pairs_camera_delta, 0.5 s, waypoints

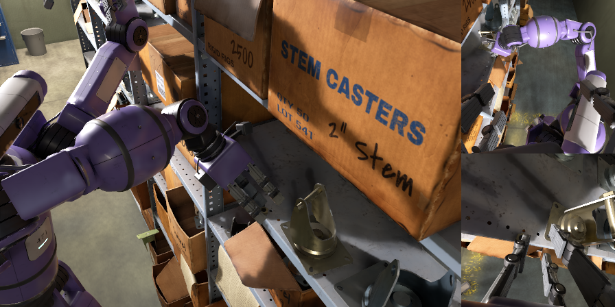R 66 101 847, 60 65 46, 39 26 -88, 28. L -291 -286 817, 31 93 -21, -73 9 -68, 128. Camera 643, 0 -80 -60

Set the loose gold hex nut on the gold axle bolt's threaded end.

R: position x=+2 y=-1 z=+3 rotation rx=+34.4 ry=+23.2 rz=+31.0 | L: position x=+0 y=+0 z=+0
